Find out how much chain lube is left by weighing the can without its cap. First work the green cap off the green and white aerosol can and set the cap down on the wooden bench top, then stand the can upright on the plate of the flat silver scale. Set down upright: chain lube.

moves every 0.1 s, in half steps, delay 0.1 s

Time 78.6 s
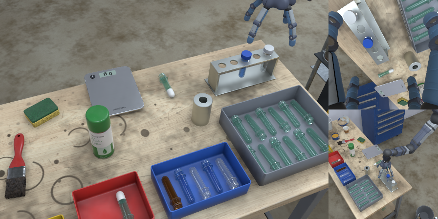C549 R583665478500600495423496436150t500414647i586500647m500586647r414500647e562625540

hold
B504500500
B514500500
B528499500
B541499501
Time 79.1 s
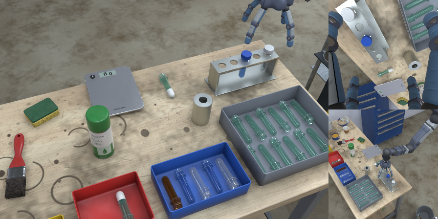C549 R578665476499600495423496436150t500414647i586500647m500586647r414500647e557625538

B551499501
B559499501
B562499500
B562498500
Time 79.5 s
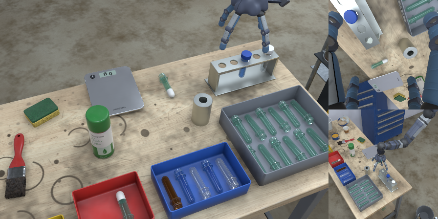C549 R552665466499600495423496436150t500414647i586500647m500586647r414500647e534625530

B558498501
B552499501
B542500501
B530500500
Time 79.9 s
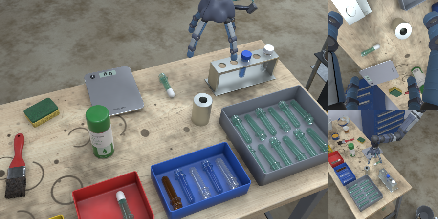C549 R532665459500600495423496436150t500414647i586500647m500586647r414500647e513625522

B515499500
hold
hold
hold
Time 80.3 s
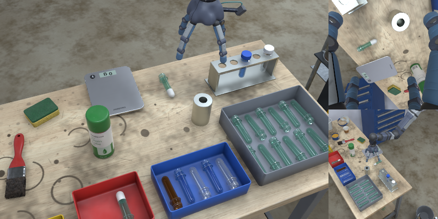C549 R530665458500600495423496436150t500414647i586500647m500586647r414500647e510625521

hold
hold
hold
R491500490495504497500
R470502466486516494500
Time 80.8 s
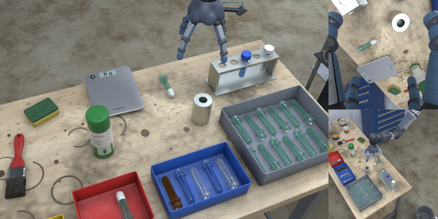C549 R529665457501600492422496438150t500414647i586500647m500586647r414500647e509625521

R437502434471530488500
R403494407457544484500
R367480394446556482500
R338464395439560480500
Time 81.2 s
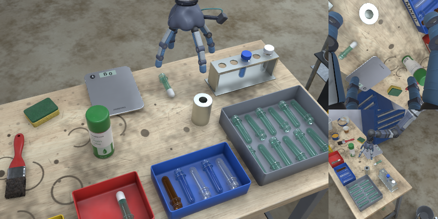C549 R510664439504594465407491465150t500414647i586500647m500586647r414500647e498629523

R318450412435560481500
R317440435436556485500
R332440462446548490500
R371450483458536493500
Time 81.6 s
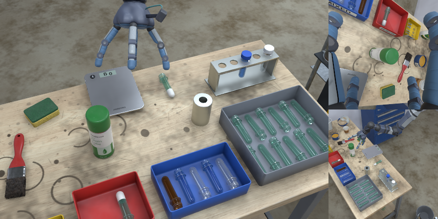C549 R470650423490568427401498511150t500414647i586500647m500586647r414500647e485634529

R422468494473520496500
R466486498487508500500
hold
hold
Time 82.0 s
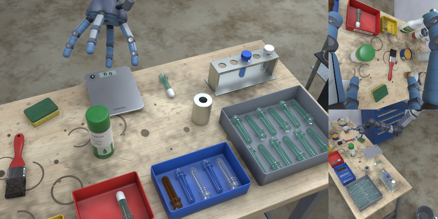C549 R463647422487562422401500517150t500414647i586500647m500586647r414500647e482635531

hold
R500502500
R500508500e502508499
R500522500e502522499
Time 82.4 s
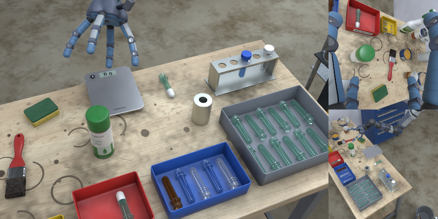C549 R463648422486561422401500517150t500414647i586500647m500586647r414500647e482636531

R501536502e502536499
R501546502e503542501
R500552500e501544504
R500548500e501542502
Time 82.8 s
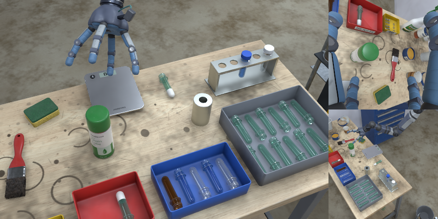C549 R463657422486561422401500517150t500414647i586500647m500586647r414500647e483644532

R498542501e500540500
R500538500e501540497
R500542500e501542497
R500542500e502542499
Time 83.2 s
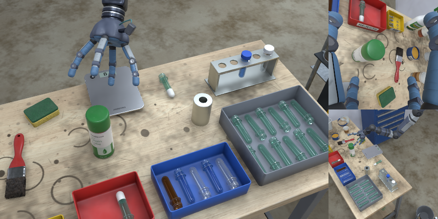C549 R463667422486561422401500517150t500414647i586500647m500586647r414500647e483653532

R500540500e502540499
R500538500e501540497
R500538500e501540497
R500530500e501538496
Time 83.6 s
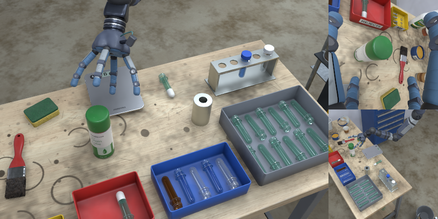C549 R463675422486561422401500517150t500414647i586500647m500586647r414500647e483662532

R500516500e501524496
hold
hold
hold
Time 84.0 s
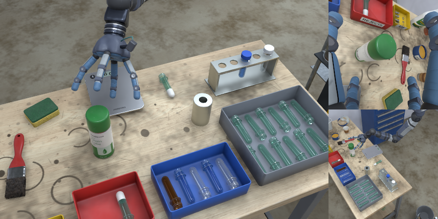C549 R463677422486561422401500517150t500414647i586500647m500586647r414500647e482665531

hold
R490516482508502499500t500502500i498500500m500498500r502500500
R480532464518502496500t500505500i495500500m500495500r505500500
R476546451523504495500t500508500i492500500m500492500r508500500
R477558455530504495500t500510500i490500500m500490500r510500500
